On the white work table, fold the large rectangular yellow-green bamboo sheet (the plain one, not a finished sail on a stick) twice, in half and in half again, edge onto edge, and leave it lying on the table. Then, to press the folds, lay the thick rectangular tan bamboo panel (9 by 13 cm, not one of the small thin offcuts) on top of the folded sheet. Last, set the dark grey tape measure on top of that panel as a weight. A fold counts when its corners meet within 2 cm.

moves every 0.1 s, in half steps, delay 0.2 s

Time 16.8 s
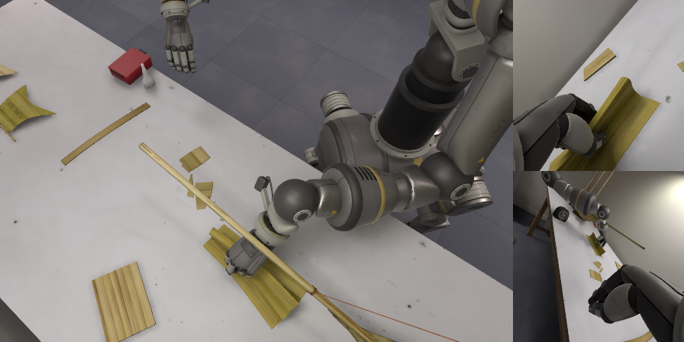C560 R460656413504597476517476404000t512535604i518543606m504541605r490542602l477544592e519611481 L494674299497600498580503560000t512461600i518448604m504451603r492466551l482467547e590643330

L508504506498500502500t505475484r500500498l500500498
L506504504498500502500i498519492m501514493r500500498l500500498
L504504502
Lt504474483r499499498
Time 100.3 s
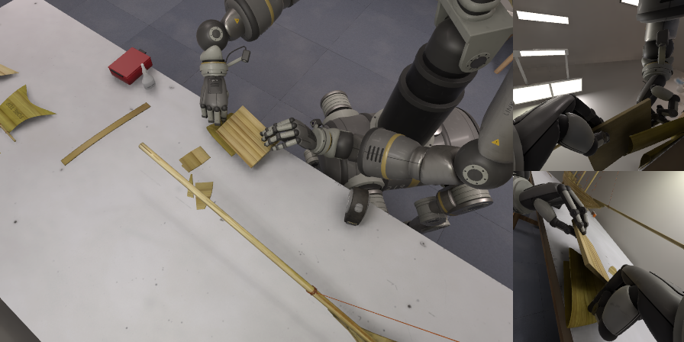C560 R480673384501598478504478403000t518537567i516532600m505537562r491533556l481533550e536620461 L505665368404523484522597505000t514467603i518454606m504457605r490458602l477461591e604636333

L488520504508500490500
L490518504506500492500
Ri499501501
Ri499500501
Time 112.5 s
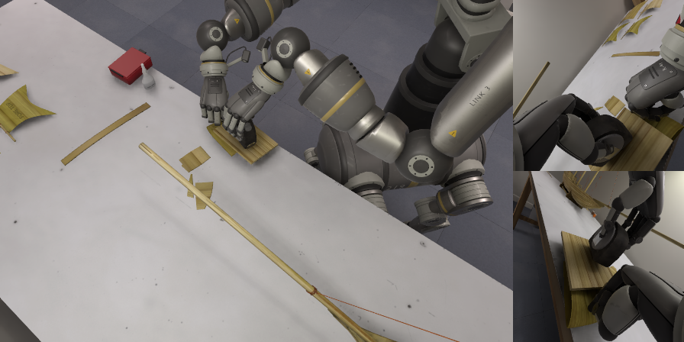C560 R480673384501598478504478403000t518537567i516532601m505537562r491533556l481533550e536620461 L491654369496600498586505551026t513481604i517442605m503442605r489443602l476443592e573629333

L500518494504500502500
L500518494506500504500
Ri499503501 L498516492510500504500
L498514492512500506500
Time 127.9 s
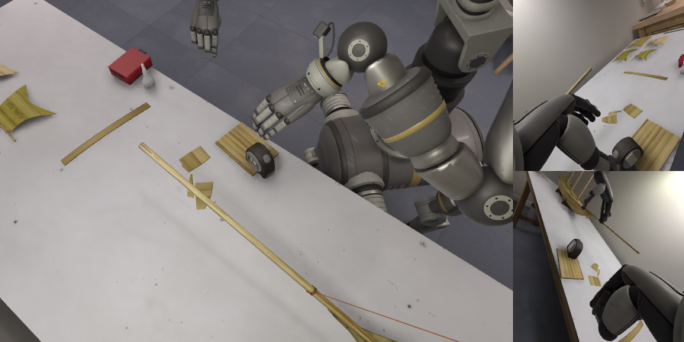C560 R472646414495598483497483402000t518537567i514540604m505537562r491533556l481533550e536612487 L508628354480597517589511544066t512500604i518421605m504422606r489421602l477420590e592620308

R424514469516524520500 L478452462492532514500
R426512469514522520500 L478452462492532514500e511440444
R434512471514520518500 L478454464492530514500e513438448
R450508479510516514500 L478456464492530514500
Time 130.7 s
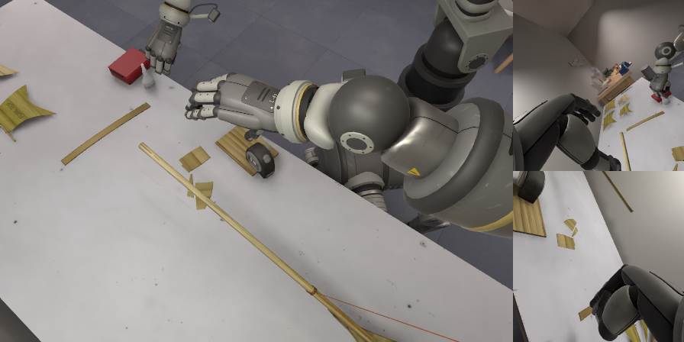C560 R448650405473596505474497404000t518537567i514541604m505537562r491533556l481533550e526610471 L490592325459589520580545461066t512500604i518421605m504422606r489421602l477420590e597579280

L502498500
Re494518510 Le498502494
hold
Re492520510 Le496500494
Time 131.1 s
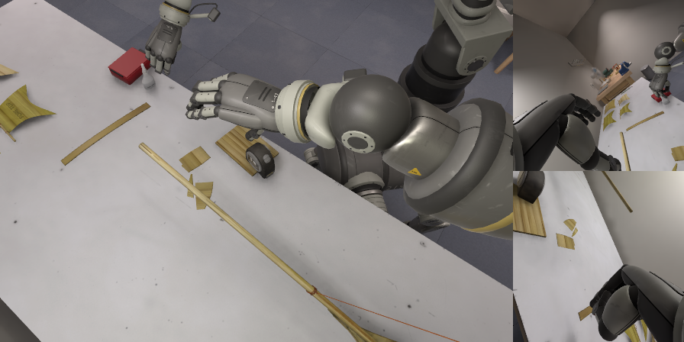C560 R447650405473596505474497404000t518537567i514541604m505537562r491533556l481533550e525613472 L489591325459589520580545461066t512500604i518421605m504422606r489421602l477420590e597580279

Re490520510 Le498498492
Re490522510 Le498498494
R498496500e490518510 Le498494494
Re490520508 Le498494494
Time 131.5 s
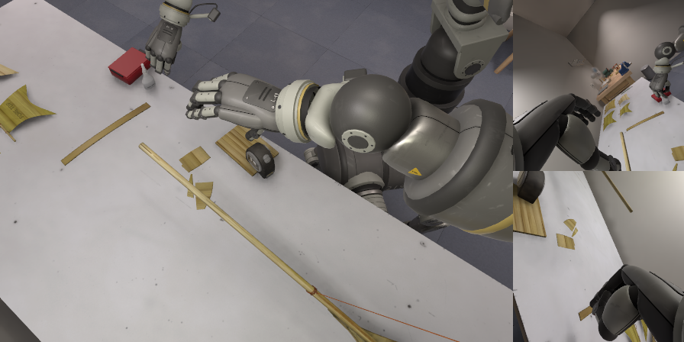C560 R448650405473596505474497404000t518537567i514541604m505537562r491533556l481533550e523617474 L490592325459589520580545461066t512500604i518421605m504422606r489421602l477420590e596579277

R500498500e488522508 L502498500e500492494
Re488522508 Le500486494
Re488522510 Le502476494
Re486522508 Le506446494
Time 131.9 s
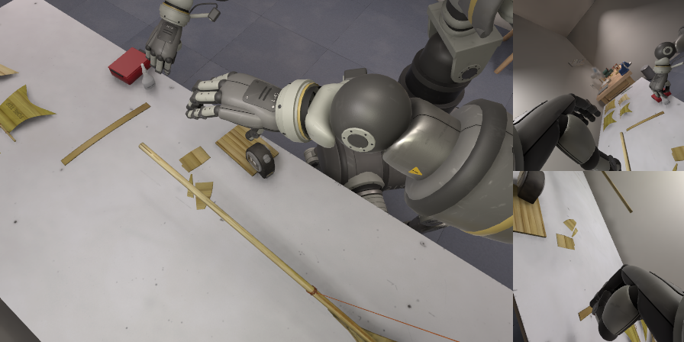C560 R447650405473596505474497404000t518537567i514541604m505537562r491533556l481533550e521622476 L490591325459589520580545461066t512500604i518421605m504422606r489421602l477420590e596577276

Re486522508 Le508420498
Re486522508 Le506420506
Re486524508 Le502446508
Re486524506 L500500500e502470508
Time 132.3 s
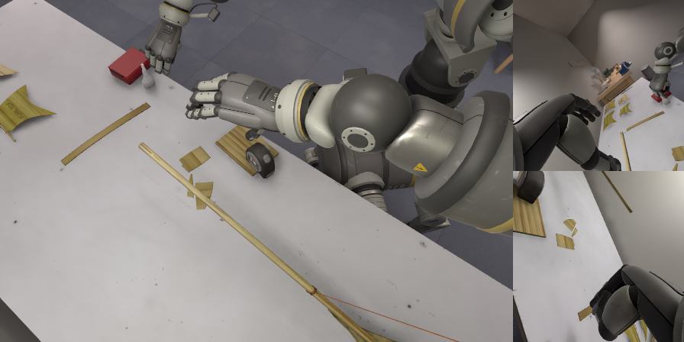C560 R447650405473596505474497404000t518537567i514541604m505537562r491533556l481533550e518627478 L490591325459589520580545461066t512500604i518421605m504422606r489421602l477420590e597563276

Re486522506 Le502486506
Re486522506 Le502494506
Re486522506 Le502498506
Re486522504 Le502502506
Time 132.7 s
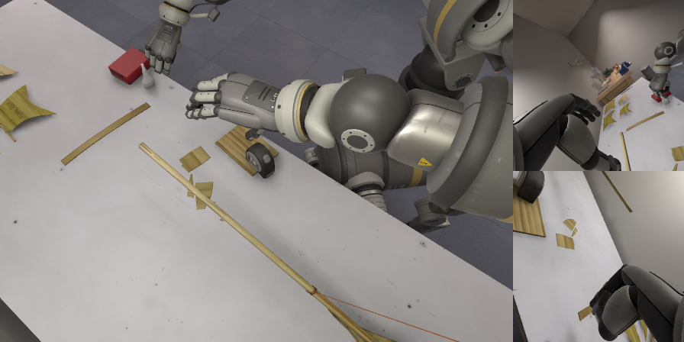C560 R447650405473596505474497404000t518537567i514541604m505537562r491533556l481533550e514632479 L490591325459589520580545461066t512500604i518421605m504422606r489421602l477420590e598559277

Re486522504 Le500504506
R500500500e486520504 Le500506506
Re486520504 Le500508504
Re486518502 Le500508504
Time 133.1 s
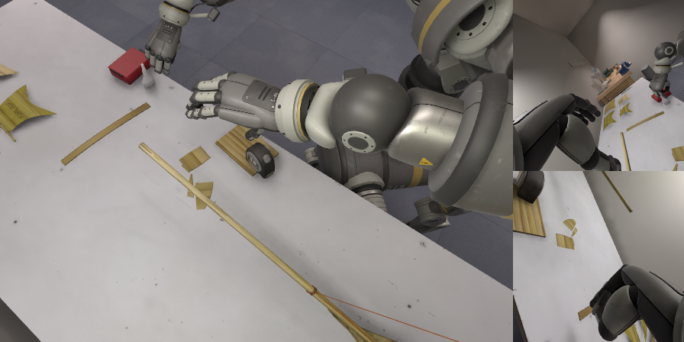C560 R447650405472596505474497404000t518537567i514541604m505537562r491533556l481533550e511636480 L490591325459589520580545461066t512500604i518421605m504422606r489421602l477420590e598559279

Re486518502 Le500510504
Re486516502 L500502500e500510504
Re488516502 Le500510504
hold
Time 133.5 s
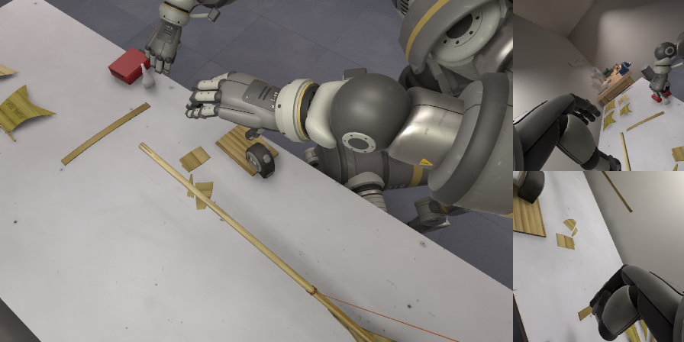C560 R447650405472596505474497404000t518537567i514541604m505537562r491533556l481533550e508640480 L490591325459589520580545461066t512500604i518421605m504422606r489421602l477420590e599561280

Re490514500 Le500508502
hold
R500508500e490514502 Le498510502
Re490510502
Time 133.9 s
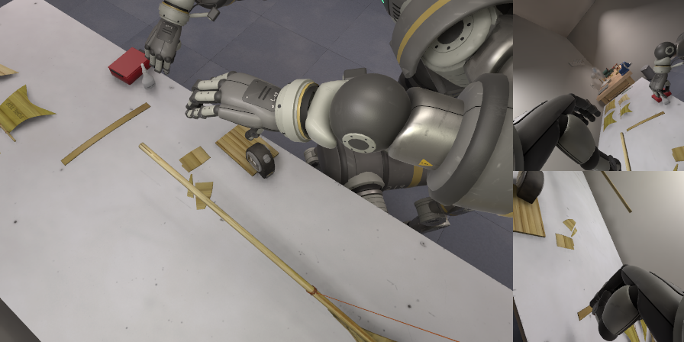C560 R448650405473596505474497404000t518537567i514541604m505537562r491533556l481533550e506643480 L490592325459589520580545461066t512500604i518421605m504422606r489421602l477420590e599563280

L500502500
hold
Re496506500 Le498504502
hold
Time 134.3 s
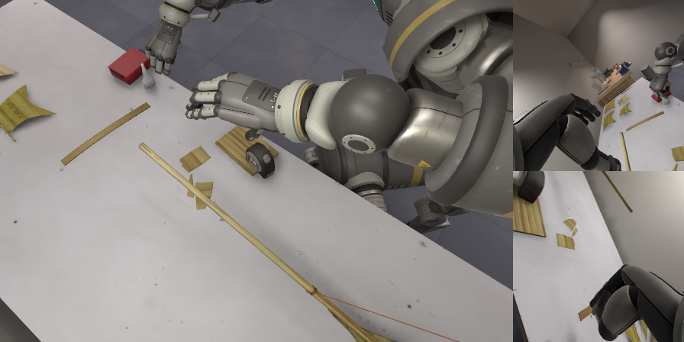C560 R447650405472596505474497404000t518537567i514541604m505537562r491533556l481533550e505644480 L489592325459589520580545461066t512500604i518421605m504422606r489421602l477420590e599564281

hold
hold
hold
hold
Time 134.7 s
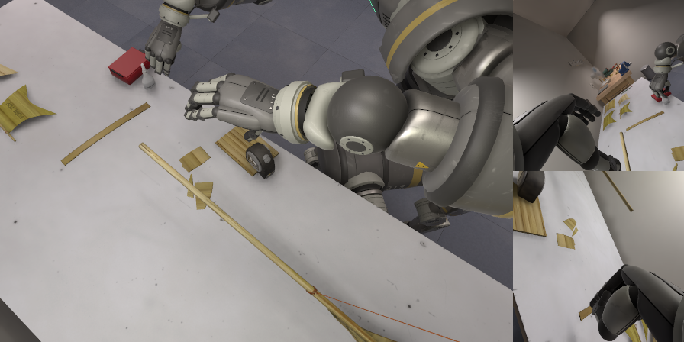C560 R447650405473596505474497404000t518537567i514541604m505537562r491533556l481533550e504645480 L489592325459589520580545461066t512500604i518421605m504422606r489421602l477420590e599565281

R490508494
R478512488
R460520478
R444528469
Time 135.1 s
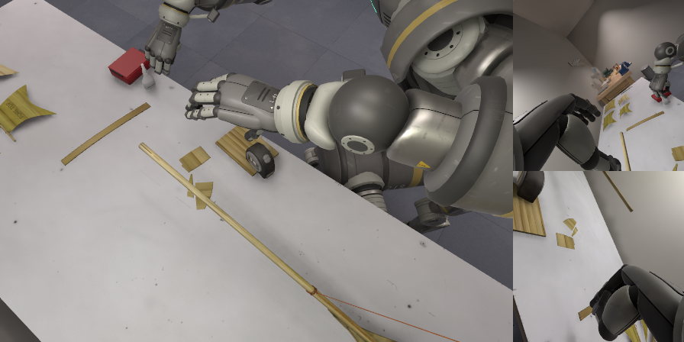C560 R445651403473596505474497404000t518537567i514541604m505537562r491533556l481533550e503645479 L489592325459589520580545461066t512500604i518421605m504422606r489421602l477420590e599565281

R430534461498500500500
R422538457
R422542457
R424544459
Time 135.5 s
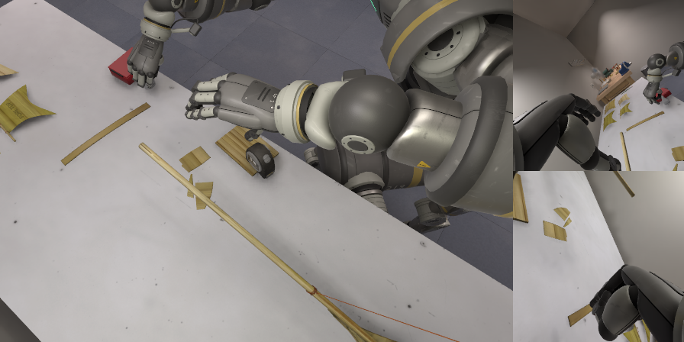C560 R433657397473596504474496404000t518537567i514541604m505537562r491533556l481533550e498643468 L489592325459589520580545461066t512500604i518421605m504422606r489421602l477420590e599565281

R428546463
R438548469
R456540478
R472530486
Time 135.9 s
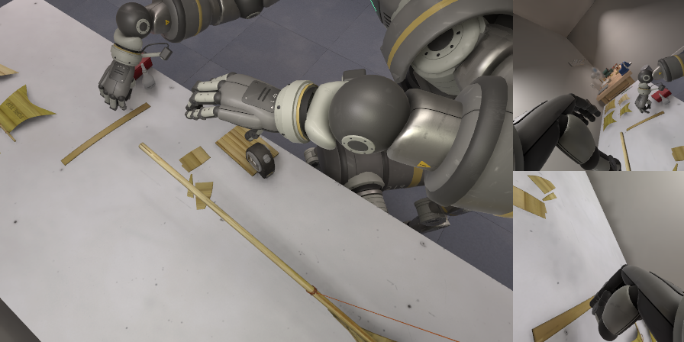C560 R417667388473596504474497404000t518537567i514541604m505537562r491533556l481533550e493638453 L489592325459589520580545461066t512500604i518421605m504422606r489421602l477420590e599565281

R486522494
R494518498
R498516498
R500514500
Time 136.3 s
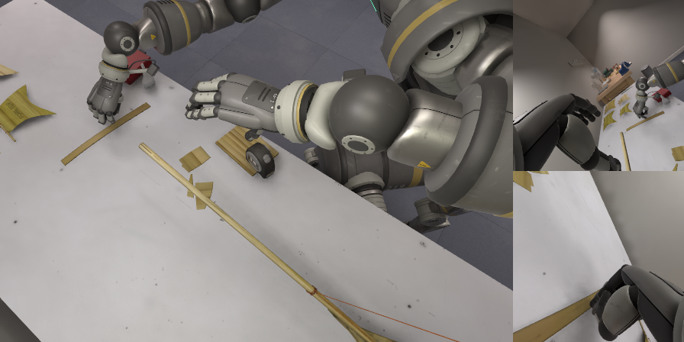C560 R411674386473596504474496404000t518537567i514541604m505537562r491533556l481533550e492636448 L489592325459589520580545461066t512500604i518421605m504422606r489421602l477420590e599565281

Ri499503501
hold
hold
hold
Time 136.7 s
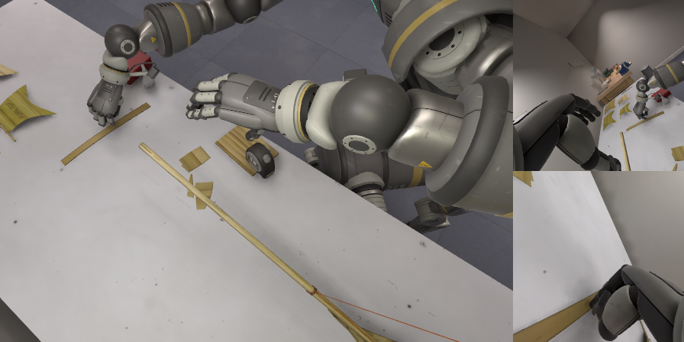C560 R411674385472596503474496404000t518537567i515539604m505537562r491533556l481533550e492636448 L490592325459589520580545461066t512500604i518421605m504422606r489421602l477420590e599565281

R510512506
R522512512
R534512518
R538514520i500503501
R540514520i500502501
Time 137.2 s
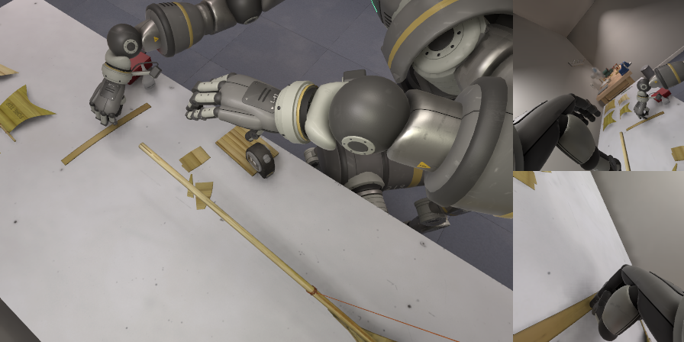C560 R414674386472596503474495404000t518537567i514541604m505537562r491533556l481533550e494639452 L490592325459589520580545461066t512500604i518421605m504422606r489421602l477420590e599565281

R540514522i500498499
R542514522
R542514522i501493498
R542514524i501494498
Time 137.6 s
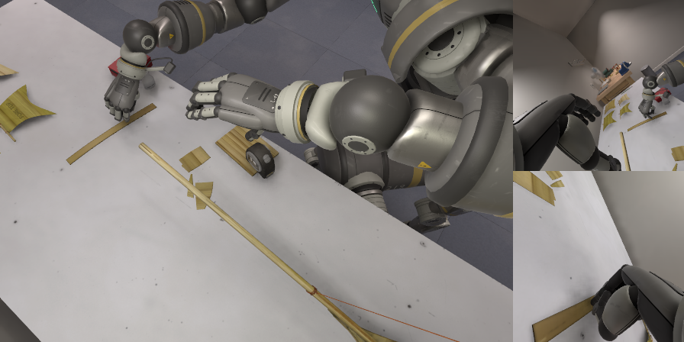C560 R422674390471596503474495404000t518537567i514545606m505537562r491533556l481533550e499645460 L490592325459589520580545461066t512500604i518421605m504422606r489421602l477420590e599565281

R542514522i501494498
R542512522
R542512522i501495498
R542512522i501495498
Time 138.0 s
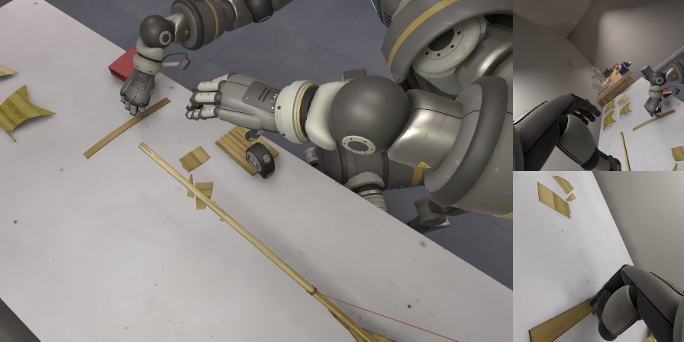C560 R431674394472596503474495404000t518537567i514541605m505537562r491533556l481533550e504649467 L490592325459589520580545461066t512500604i518421605m504422606r489421602l477420590e599565281

R542512522i501494498
R542510522
R542510522i501494497e522510536
R540510522i501497498
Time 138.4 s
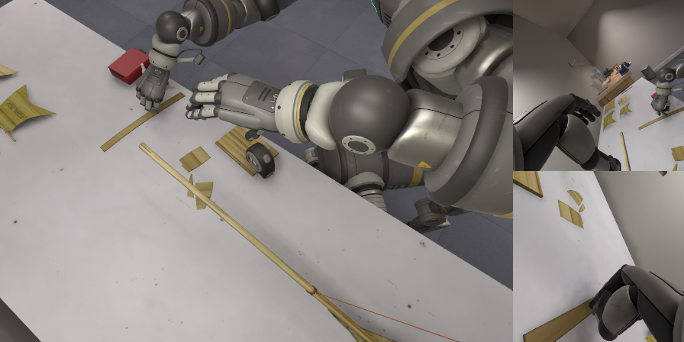C560 R439674398472596503474495404000t518537567i515538604m505537562r491533556l481533550e509652473 L490592325459589520580545461066t512500604i518421605m504422606r489421602l477420590e599565281

R540510520
R536508518i500501500
R528508514
R516508510
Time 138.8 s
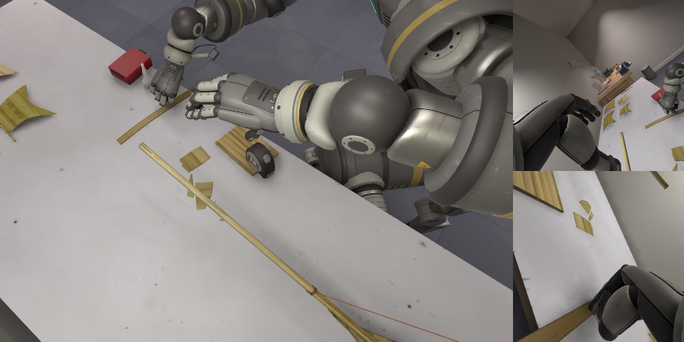C560 R447674402472596503474496404000t518537567i516534601m505537562r491533556l481533550e513654479 L490592325459589520580545461066t512500604i518421605m504422606r489421602l477420590e599565281

R508508504i500499500
hold
hold
R504496504i500499499
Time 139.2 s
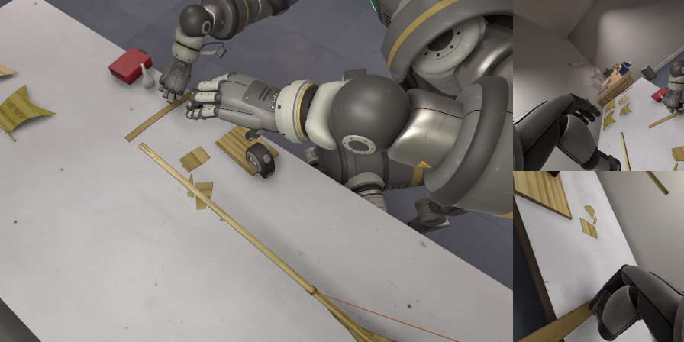C560 R449674403472596503474496404000t518537567i516534602m505537562r491533556l481533550e514654481 L490592325459589520580545461066t512500604i518421605m504422606r489421602l477420590e599565281

R508480508
R518458520i499502501
R536444536i499506503
R555448551i499506503
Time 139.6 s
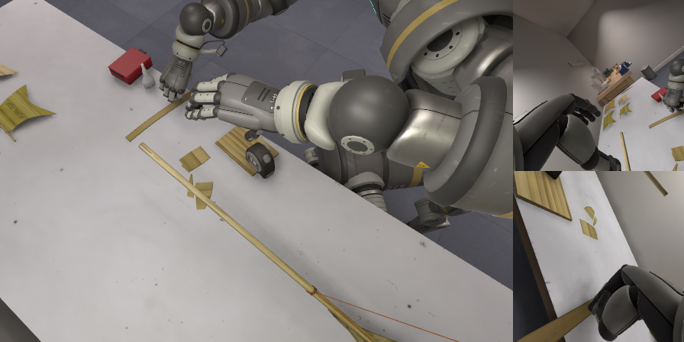C560 R451671404473596504474496404000t518537567i516533601m505537562r491533556l481533550e514653483 L489592325459589520580545461066t512500604i518421605m504422606r489421602l477420590e599565281

R563458559496502500500i499504502e539484572
R559474555486506502500
R548486546476510506500
R534500532470512508500e590526535
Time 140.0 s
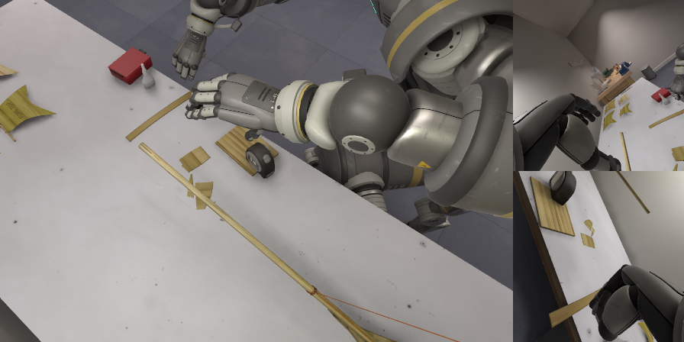C560 R462660415472596501472493404000t518537567i514540604m505537562r491533556l481533550e523651497 L489592325459589520580545461066t512500604i518421605m504422606r489421602l477420590e599565281

R522508522468512508500e594538511
R516512516468512508500e598544489
R514514514468514508500e596538485
R514516512466514508500e590526491
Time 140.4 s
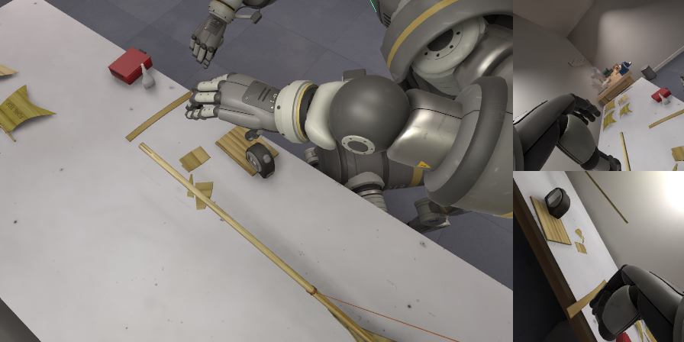C560 R469660421465592483465470411000t518537567i514540605m505537562r491533556l481533550e543658501 L489592325459589520580545461066t512500604i518421605m504422606r489421602l477420590e599565281

R512516512466514508500e582514497
R512516512468514510500
R514514512468514510500
R514516512468514508500
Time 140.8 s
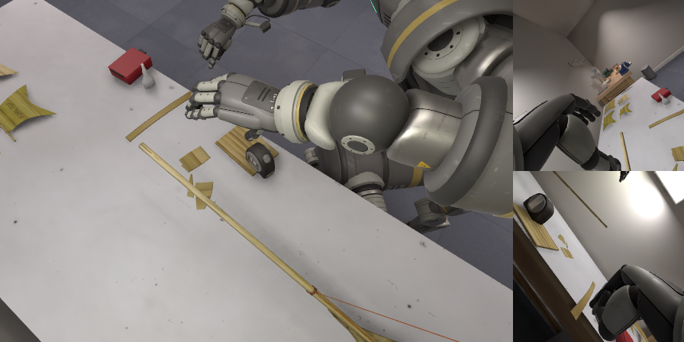C560 R472663424455581463459444428000t518537567i514540605m505537562r491533556l481533550e562661500 L489592325459589520580545461066t512500604i518421605m504422606r489421602l477420590e599565281

R512516512468512508500e546486518
R510512508472510510500e522472536
R506506498476508510500e483452560
R506506498480508508500e433416595
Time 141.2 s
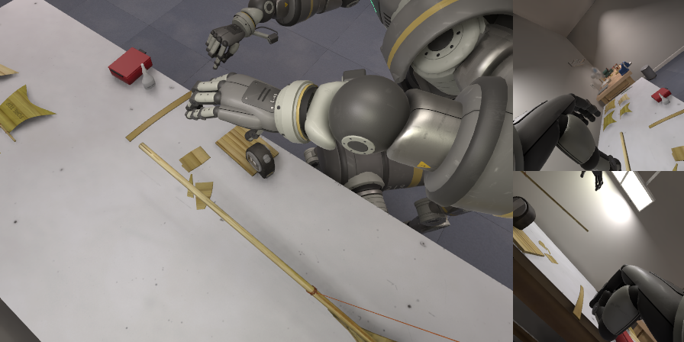C560 R474665425447569451458428445000t518537567i514540605m505537562r491533556l481533550e572658503 L489592325459589520580545461066t512500604i518421605m504422606r489421602l477420590e599565281

R502520510482514510500
R500522512478518514500
R500518502476518522500
R498518492478518526500
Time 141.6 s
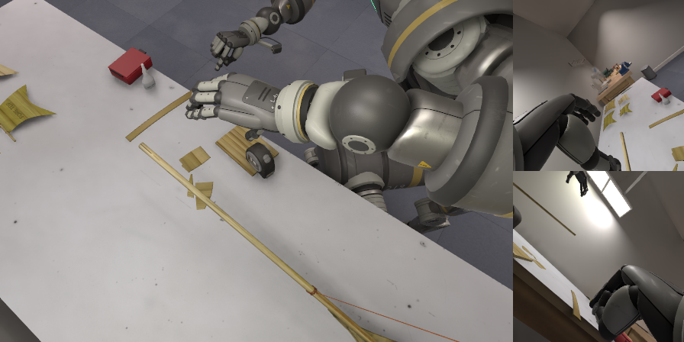C560 R475668426438557446459418460000t518537567i514540605m505537562r491533556l481533550e559644518 L489592325459589520580545461066t512500604i518421605m504422606r489421602l477420590e599565281

R494520490482520526500
R494520490484520526500
R492520490484520526500
R490520490484520526500
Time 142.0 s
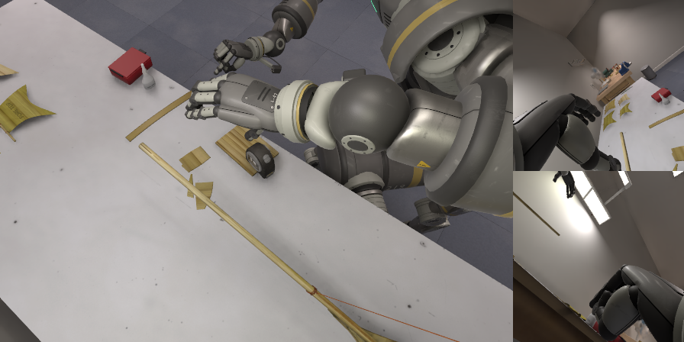C560 R474672425419532450474405480000t518537567i514540605m505537562r491533556l481533550e560653510 L489592325459589520580545461066t512500604i518421605m504422606r489421602l477420590e599565281

R490522490484520526500
R492522490484520526500
R494518490486516522500
R494512492490512516500
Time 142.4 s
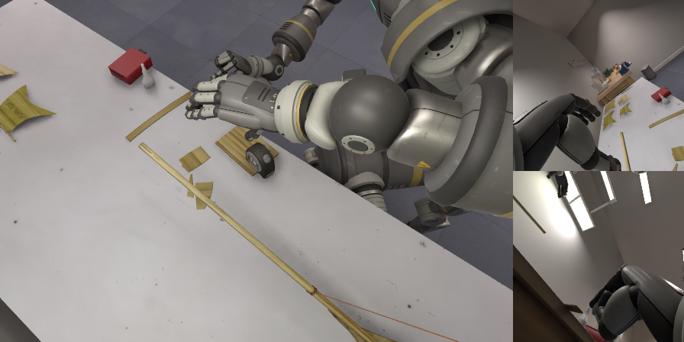C560 R472676423409512459490401493000t518537567i514540605m505537562r491533556l481533550e559663497 L489592325459589520580545461066t512500604i518421605m504422606r489421602l477420590e599565281

R496508496494508508500
hold
R500500500
hold
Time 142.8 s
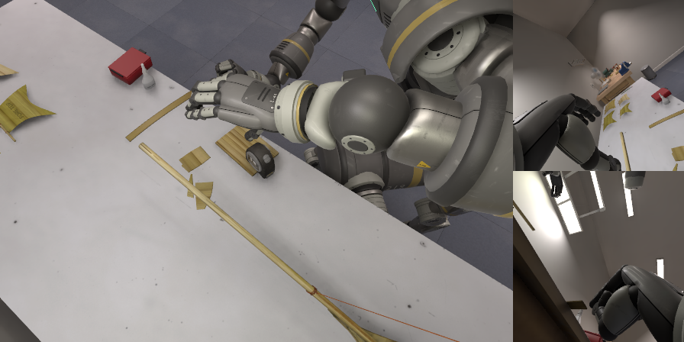C560 R470678422406500466500400500000t518537567i514540605m505537562r491533556l481533550e558667490 L489592325459589520580545461066t512500604i518421605m504422606r489421602l477420590e599565281

hold
hold
hold
R500498500
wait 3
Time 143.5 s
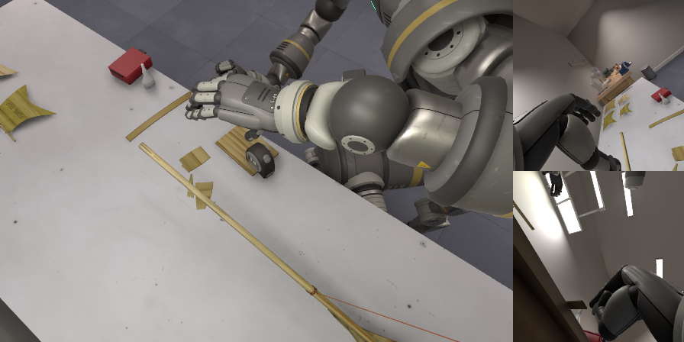C560 R470677422406501466499400500000t518537567i514540605m505537562r491533556l481533550e558667490 L489592325459589520580545461066t512500604i518421605m504422606r489421602l477420590e599565281

Rt500501503i499504501m500499501
Rt499497519i499513503m499501513r500499506l500499502
Rt497480534i500531503m498511530r500502524l501497515
Rt495459533i502542500m498538540r498526543l498513536
Rt496456518m499550529r497549539l495542538
Rt498472504i503520497m500542513r497550522l493554521
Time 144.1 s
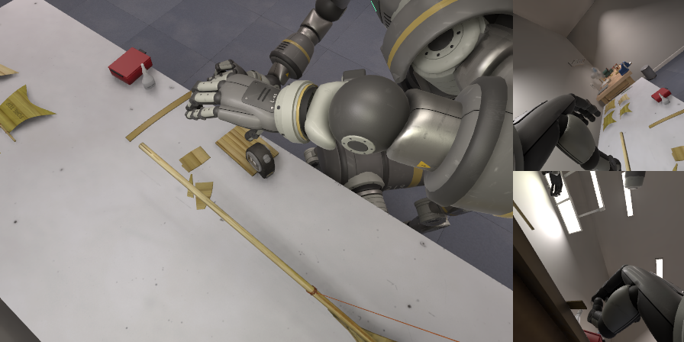C560 R470677422406501466499400500040t514512605i515571608m503557600r490543591l481534577e558667490 L489592325459589520580545461066t512500604i518421605m504422606r489421602l477420590e599565281

Rt499487498i502512497m500519502r501531505l496544501
Rt500494499i502509498m500508500r501513499l500521494
Rr501508499l501508496
Rt500501500i501501499m500500499r500502499l501501499
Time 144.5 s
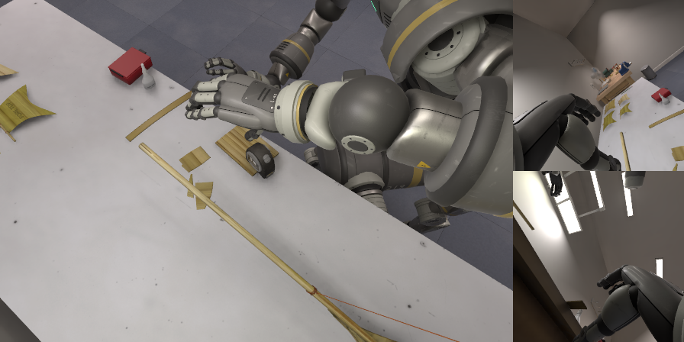C560 R470677422406501466499400500081t513491604i517585605m503587606r489584603l476585587e558667490 L489592325459589520580545461066t512500604i518421605m504422606r489421602l477420590e599565281

R496500496t500506502i500496501m500495500r500497499l500497502
R490500490t500510502i500492501m500492500r500492500l500496502
R484498486t500511501i500490501m500490500r500490500l500494503
R482498484t500510500i500489500m500489500r500489500l500492503
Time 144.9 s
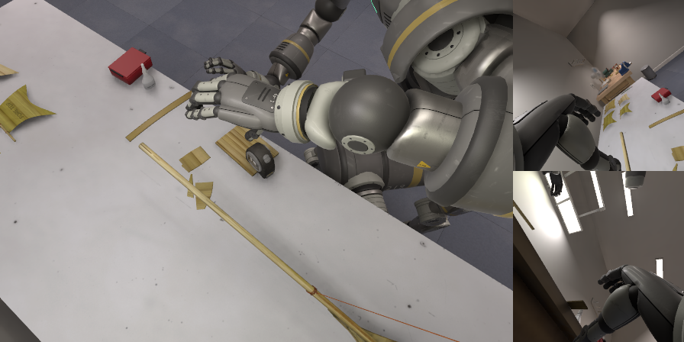C560 R469677421406501466499400500076t513495605i518584605m503584605r490584602l477583588e557667489 L489592325459589520580545461066t512500604i518421605m504422606r489421602l477420590e599565281

R480498484t500508499i500490500m500489500r500489500l500492503
R480500482t500508499i500490499m500489500r500489500l500491502
R482498484t500509500i500490500m500489500r500489500l500490501
R486500486t500510500i500489500m500489500r500489500l500489500
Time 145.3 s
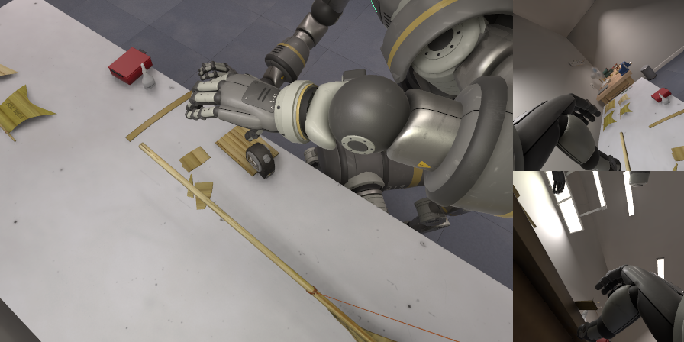C560 R465677417406501466499400500048t513508604i518569605m503569605r490568602l477572592e554668486 L489592325459589520580545461066t512500604i518421605m504422606r489421602l477420590e599565281

R490500490t500510500i500495500m500495500r500495500l500491499
Rt500503500i500495500m500495500r500496500l500498499
Rt500503500l500498500
Rt500504499i500497499r500496500l500497500
